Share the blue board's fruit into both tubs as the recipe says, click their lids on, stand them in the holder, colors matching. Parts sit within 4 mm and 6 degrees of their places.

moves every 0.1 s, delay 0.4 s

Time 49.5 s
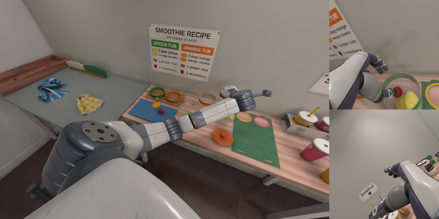C546 R643558220506502600593464495096t515488623i521606624m504606625r487607622l472604602e563625149 L590612380528589536515533407044t515483625i524424626m507424625r490460566l478461559e504607322 E548545

L446506506499492496500
L447506507499493496500
L447507507498493497500e456507497
L447508506498493497500e456504496
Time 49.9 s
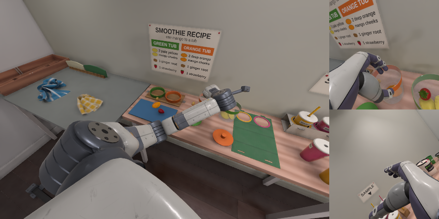C546 R643558220506502600593464495096t515488623i521606624m504606625r487607622l472604602e564625149 L568612383530587539530530409044t515483625i524424626m507424625r490460566l478461559e488614323 E548545

L447508506499493497500
L447508506499493497500
L447509506498493497500
L448509506498493496500
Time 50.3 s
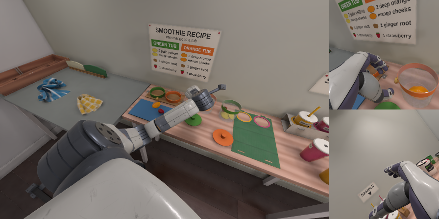C546 R643558220506502600593464495096t515488623i521606624m504606625r487607622l472604602e564625149 L546615386531586540541526413044t515483625i524424626m507424625r490460566l478461559e470618321 E548545

L448510506498492496500e461498485
L447511506498492497500e462497484
L450512505498492497500e467498482
L453513505498491496500e473499480
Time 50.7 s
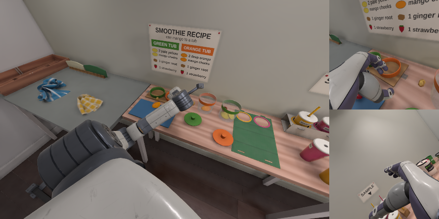C546 R643558220506502600593464495096t515488623i521606624m504606625r487607622l472604602e564625149 L523618388531585542551522417044t515483625i524424626m507424625r490460566l478461559e452620317 E548545

L459512504498491496500e480500482
L466512504497491496500e487501485
L475512503497492497500
L483511502498492497500
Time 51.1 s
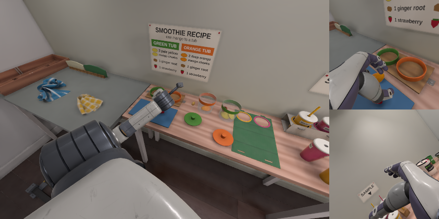C546 R643558220506502600593464495096t515488623i521606624m504606625r487607622l472604602e564625149 L501623391532585542561516423044t515483625i524424626m507424625r490460566l478461559e436619309 E548545

L490509501498494498500
hold
hold
hold
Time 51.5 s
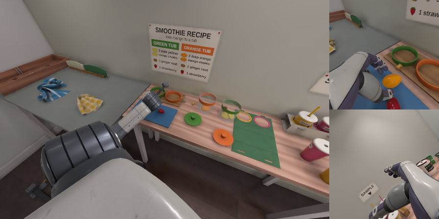C546 R643558220506502600593464495096t515488623i521606624m504606625r487607622l472604602e564625149 L487627392532585543570510429044t515483625i524424626m507424625r490460566l478461559e430619303 E548545

L503502505t500507500i500494500m500493500
L505506510
L508510516i500495500
L509512519t500502500
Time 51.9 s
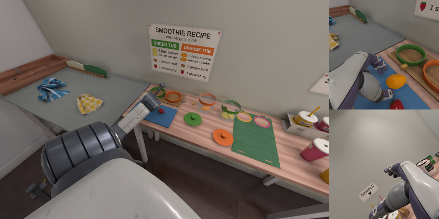C546 R643558220506502600593464495096t515488623i521606624m504606625r487607622l472604602e564625149 L484630393531585543575507434044t515483625i524424626m507424625r490460566l478461559e430620301 E548545

L507515515500499500500i500499500
L504517508e504501501
L501516502
L500511500
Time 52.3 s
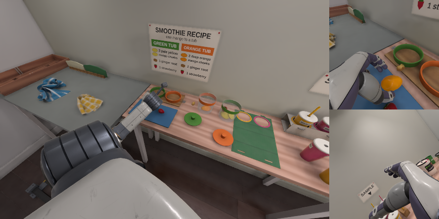C546 R643558220506502600593464495096t515488623i521606624m504606625r487607622l472604602e564625149 L486632396531585543575507434056t515489625i524418626m507418625r490460566l478461559e433620304 E548545

L500507500
hold
hold
hold
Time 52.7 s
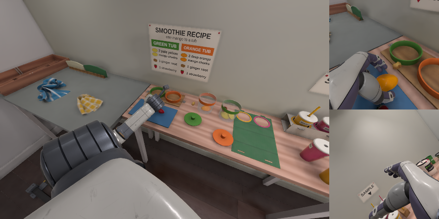C546 R643558220506502600593464495096t515488623i521606624m504606625r487607622l472604602e564625149 L487640401530585544575507435057t515490625i524417626m507417625r490460566l478461559e435621305 E548545

Lt500495500i500505500m500505500
hold
L500501500i500505500m500505500
Lt499496500i500505500m500505500
Lt499496500i500505500m500505500
Lt499496500i500506500m500505500
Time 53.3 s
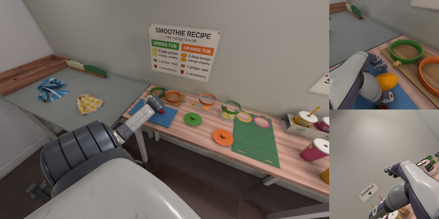C546 R643558220506502600593464495096t515488623i521606624m504606625r487607622l472604602e564625149 L488640401530585544575507435057t515490625i524417626m507417625r490460566l478461559e436621305 E548545

Lt499496500i500506500m500502500
Lt499500500i500506500m499500500
Li500506500
Li500506500
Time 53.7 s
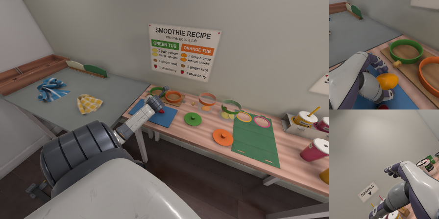C546 R643558220506502600593464495096t515488623i521606624m504606625r487607622l472604602e564625149 L488641401530585544575507435046t516485625i524424626m507424625r490460566l478461559e436621304 E548545

Lt500495499i500501499m500502499
Lt500490498i499502499m500504499r500500498l501500499
Lt500487498i499503499m500505499r500500497l501500497
Lt500492499m500503500
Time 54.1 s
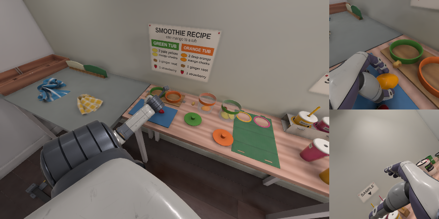C546 R643558220506502600593464495096t515488623i521606624m504606625r487607622l472604602e564625149 L488640401530585544575507435041t516484625i524432626m506425625r490460566l478461559e436621304 E548545

Lr500500497l501500497
Lm500504499r500500497l500499498
Lr500499498
hold
